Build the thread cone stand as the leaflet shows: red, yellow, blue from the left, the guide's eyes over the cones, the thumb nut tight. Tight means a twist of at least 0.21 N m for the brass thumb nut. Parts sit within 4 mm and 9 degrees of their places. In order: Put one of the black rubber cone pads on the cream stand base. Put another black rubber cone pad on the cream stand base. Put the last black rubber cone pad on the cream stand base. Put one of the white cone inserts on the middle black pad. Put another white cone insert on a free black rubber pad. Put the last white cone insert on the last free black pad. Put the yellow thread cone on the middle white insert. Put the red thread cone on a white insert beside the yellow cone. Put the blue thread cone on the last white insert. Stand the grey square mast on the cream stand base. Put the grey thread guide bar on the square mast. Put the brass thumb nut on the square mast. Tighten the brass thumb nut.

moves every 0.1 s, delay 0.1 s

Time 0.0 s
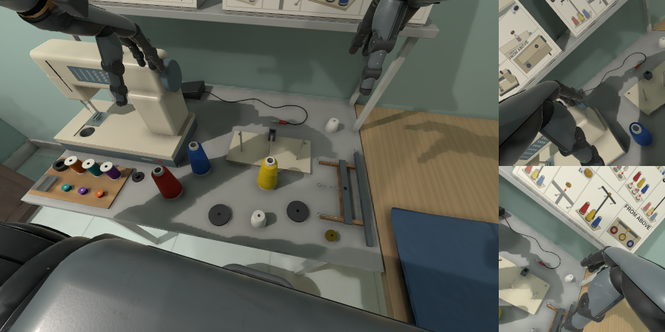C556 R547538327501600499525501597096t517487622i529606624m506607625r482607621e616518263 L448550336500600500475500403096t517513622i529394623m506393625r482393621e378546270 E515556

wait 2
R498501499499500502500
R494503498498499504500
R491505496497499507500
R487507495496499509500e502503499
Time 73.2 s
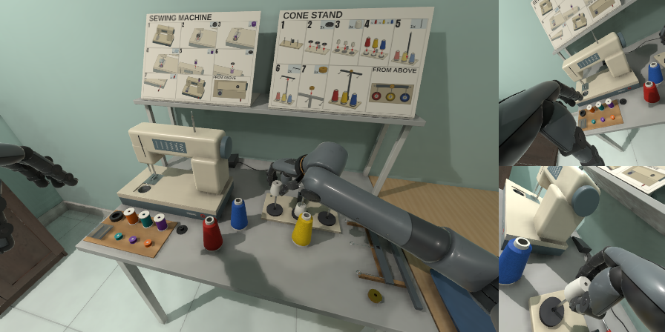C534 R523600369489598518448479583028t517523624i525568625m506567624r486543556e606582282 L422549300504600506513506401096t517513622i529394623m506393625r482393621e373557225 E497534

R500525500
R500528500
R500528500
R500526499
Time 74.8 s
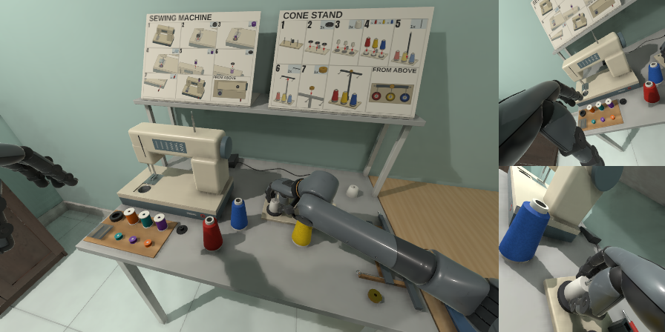C534 R523617369489598518448479583033t517521624i526571625m506569625r486543556e605589278 L422549300504600506513506401096t517513622i529394623m506393625r482393621e373557225 E497534

Rt500495500i501506500m500506500r500499502
Rt500491500i501510500m500511500r500499505
Rt500487500i501513500m500515500r500499505
Rt500491500r500499505
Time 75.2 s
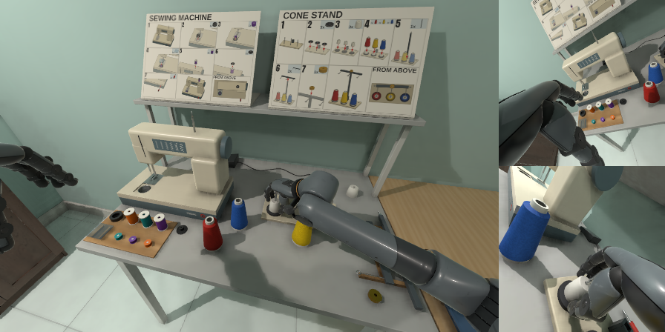C534 R523617369489598518448479583052t517512624i527581625m506580625r487542560e605589278 L422549300504600506513506401096t517513622i529394623m506393625r482393621e373557225 E497534

Rr500499505
Rr500499505
R500498500
R500487500
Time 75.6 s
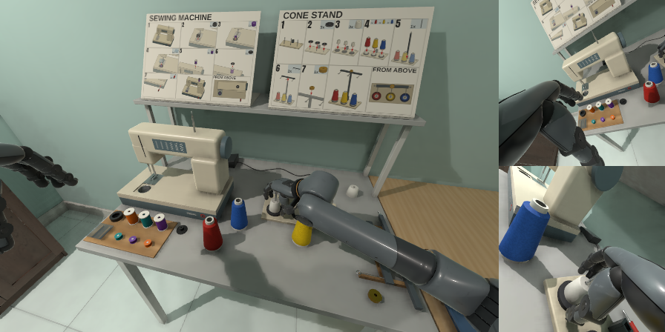C534 R523617369489598518448479583062t517507624i527586625m506586625r487541566e605589278 L422549300504600506513506401096t517513622i529394623m506393625r482393621e373557225 E497534

R500474500
R500462499
R502456500
R513459506501503500500
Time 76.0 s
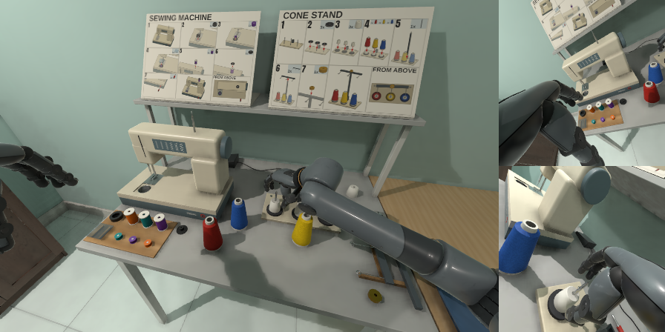C534 R524600369489598519449478583062t517507624i527586625m506586625r487541566e606584281 L422549300504600506513506401096t517513622i529394623m506393625r482393621e373557225 E497534

R526468512502506500500
R539481518502508499500e512486494
R546491521503510499500e513488491
R549497522503511499500
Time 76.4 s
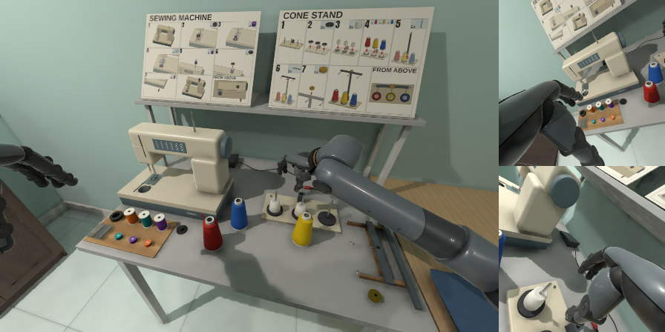C534 R538593376492597523458476587062t517507624i527586625m506586625r487541566e611577280 L422549300504600506513506401096t517513622i529394623m506393625r482393621e373557225 E497534

R550500521504512499500
R551502520504512499500
R551506517504511499500
R551510515504511498500
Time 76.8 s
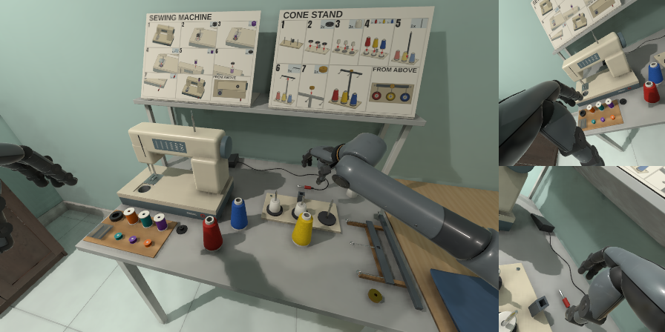C534 R560594385498596529473472592062t517507624i527586625m506586625r487541566e615576275 L422549300504600506513506401096t517513622i529394623m506393625r482393621e373557225 E497534

R550514513504512498500
R550518511504513499500
R550520510504512499500
R549521509504512498500
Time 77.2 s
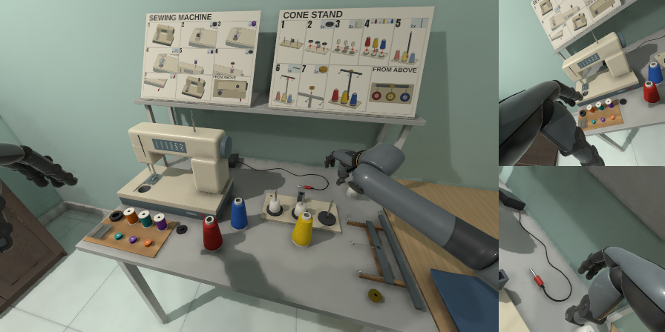C534 R582601391505594534489467594062t517507624i527586625m506586625r487541566e617579269 L422549300504600506513506401096t517513622i529394623m506393625r482393621e373557225 E497534

R547521508504512498500
R540517507503510499500
R529513505503507499500
R516507503502504499500
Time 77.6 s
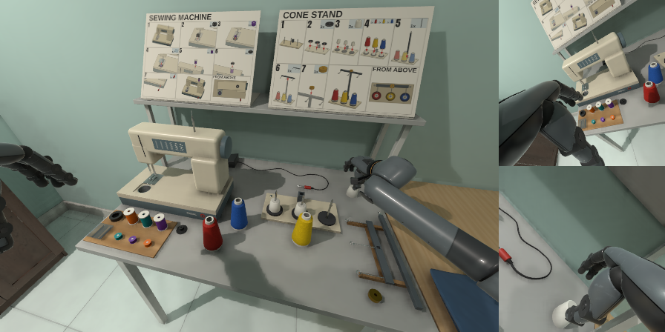C534 R600609394512592537503463593062t517507624i527586625m506586625r487541566e616583267 L422549300504600506513506401096t517513622i529394623m506393625r482393621e373557225 E497534

hold
hold
hold
hold
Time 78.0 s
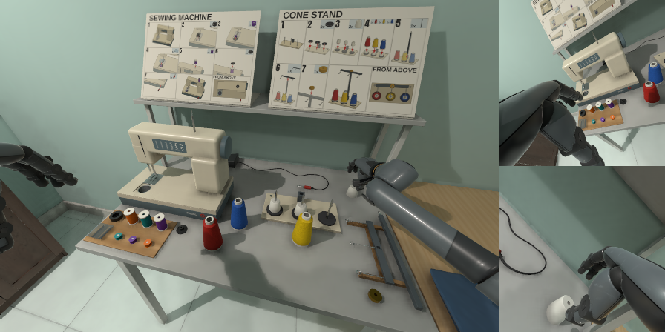C534 R601609394512592537503462593062t517507624i527586625m506586625r487541566e616584267 L422549300504600506513506401096t517513622i529394623m506393625r482393621e373557225 E497534

R500505500496500500500
R501510500492501500500e500491508
R502514500489502501500
R503517500486502501500
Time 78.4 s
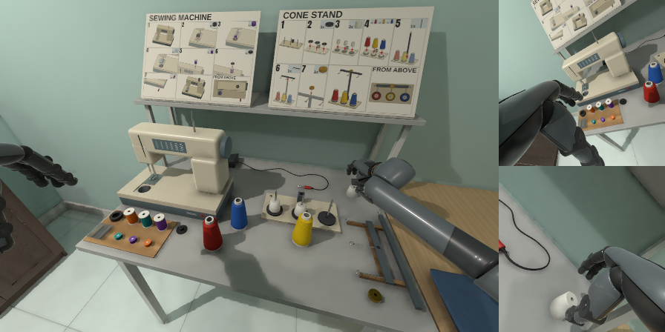C534 R601613394512595528505472596062t517507624i527586625m506586625r487541566e615581270 L422549300504600506513506401096t517513622i529394623m506393625r482393621e373557225 E497534

R502519501485501501500
R502518502486501501500
R501515501491501501500
R501511500496501500500
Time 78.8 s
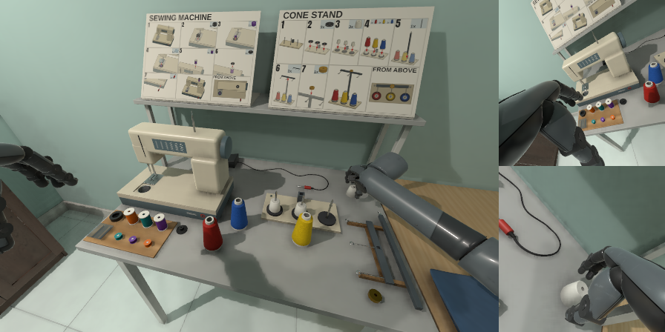C534 R602621394511599509506490599062t517507624i527586625m506586625r487541566e612580276 L422549300504600506513506401096t517513622i529394623m506393625r482393621e373557224 E497534

R501507500499500500500
R500502500
hold
hold
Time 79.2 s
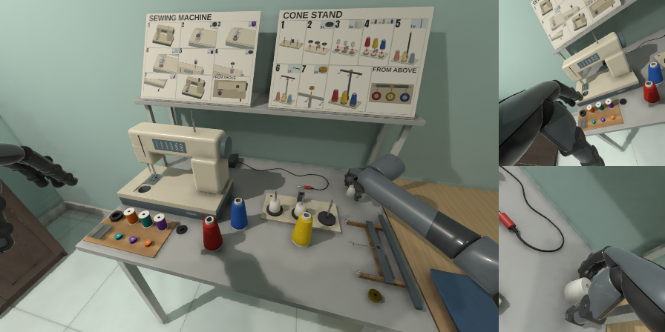C534 R602623394511599508506491599062t517507624i527586625m506586625r487541566e612580277 L422549300504600506513506401096t517513622i529394623m506393625r482393621e373557225 E497534

Rt500503500i500498500m500497500
Rt500509500i499492500m500492500
Rt500512500i499489500m500488500
Rt500511500i499489500m500488500
Rt500510500i499488500m500488500
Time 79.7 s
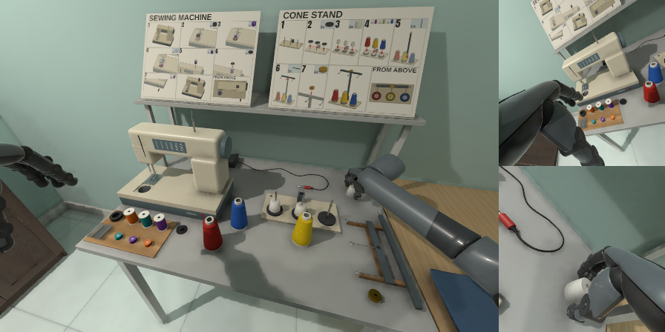C534 R602623394511599508506491599040t517518624i526575625m506574625r487541566e612580277 L422549300504600506513506401096t517513622i529394623m506393625r482393621e373557225 E497534

Rt500509500i499494500m500495500
Rt500503500i499494500m500495500
Rt501502499i500497499m500498499
Rt501507498i500494498m500495498r500500498
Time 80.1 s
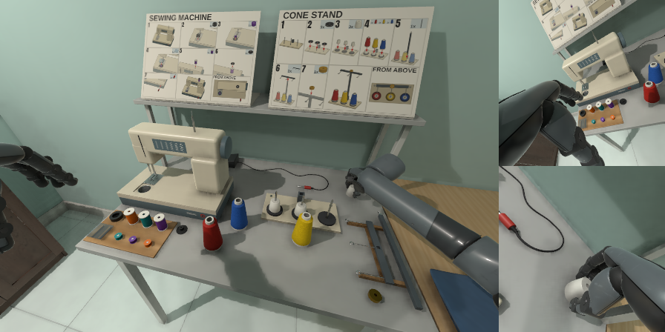C534 R602623394511599508506491599031t516522624i526570625m506569625r487541566e612580277 L422549300504600506513506401096t517513622i529394623m506393625r482393621e373557225 E497534

Rt502515497i499493498m500494498r500500497
R500499500t501515496m500495498
R500492499504500500500t501516496i499491498m500493498r500500497
R500485499509499499500i499490498r500500497
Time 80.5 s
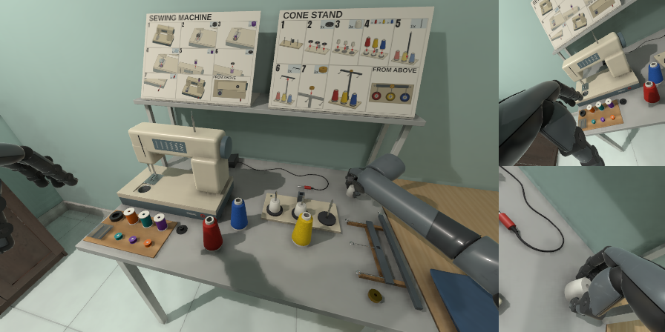C534 R602622394511599509506491599029t517523623i526569625m506567624r487541564e612580276 L422549300504600506513506401096t517513622i529394623m506393625r482393621e373557225 E497534

R500484497513498499500
R498485496515497499500r500500497
R491481490512495499500
R484475484506492499500
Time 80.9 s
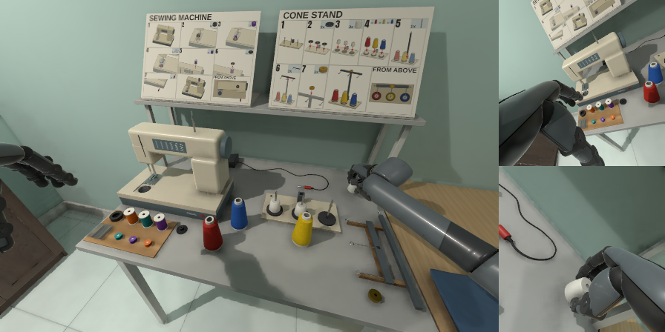C534 R600614392512595529501471596029t516523623i525569625m506567624r487541559e616581267 L422549300504600506513506401096t517513622i529394623m506393625r482393621e372557225 E497534

R477472479498489499500r500501498
R473473476491488499500
R470473474489487499500e511467497
R469474473488487499500t502516497r500501499
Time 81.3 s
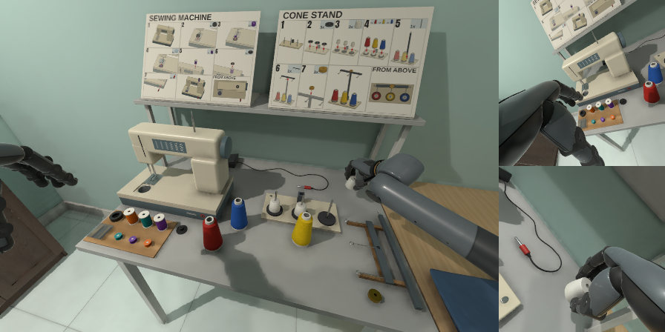C534 R591604384509596525487476596028t516523623i525569625m506567624r487542558e622571264 L422549300504600506513506401096t517513622i529394623m506393625r482393621e373557225 E497534

R468477471489489499500
R466481470491491500500
R465487468494494500500
R465492468496497500500
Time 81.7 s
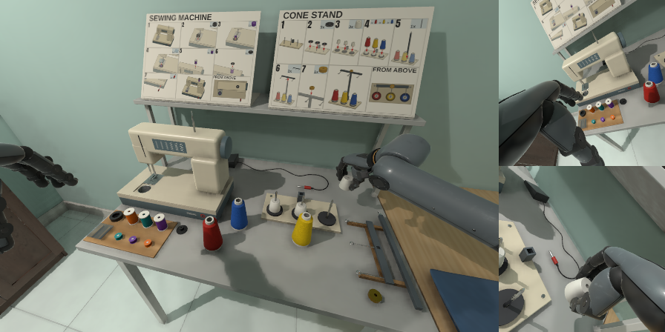C534 R577595371507599514473488595028t516523623i525568625m506567624r486543557e624563262 L422549300504600506513506401096t517513622i529394623m506393625r482393621e373557225 E497534

R471497473
R478499480499499500500
R488501489
hold
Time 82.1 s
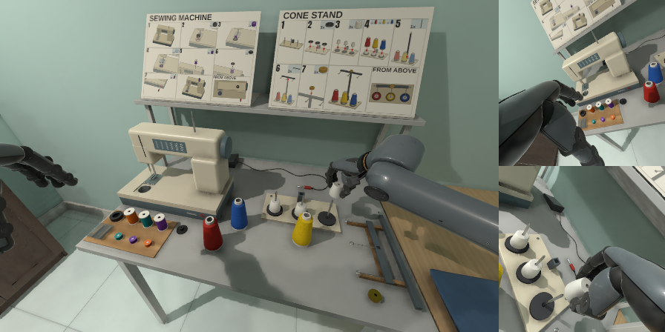C534 R566593360508599512470491595029t516523623i525568625m506567624r486543557e625562260 L422549300504600506513506401096t517513622i529394623m506393625r482393621e373557225 E497534

hold
hold
R500505499
R499510498
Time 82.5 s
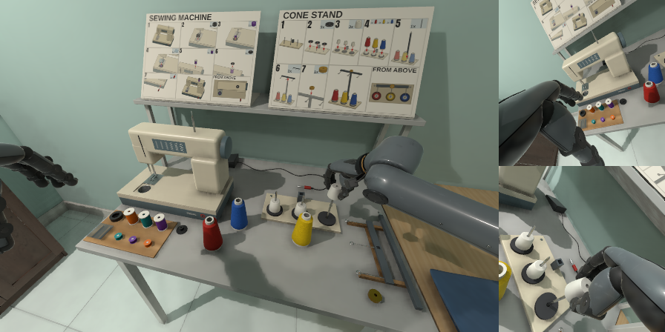C534 R565594360508599512470491595029t516523623i525568625m506567624r486543557e625562260 L422549300504600506513506401096t517513622i529394623m506393625r482393621e373557225 E497534

R499512499
R500511500
R500514500
R500520500
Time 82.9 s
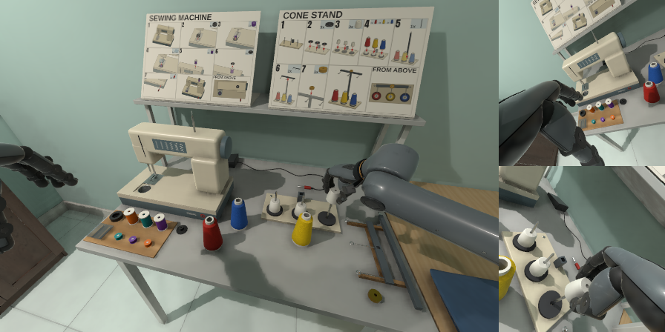C534 R565599359508599512470491595028t516523623i525568625m506567624r486543557e625565260 L422549300504600506513506401096t517513622i529394623m506393625r482393621e373557225 E497534

R500525500
R500528500
R500529500
R500527500
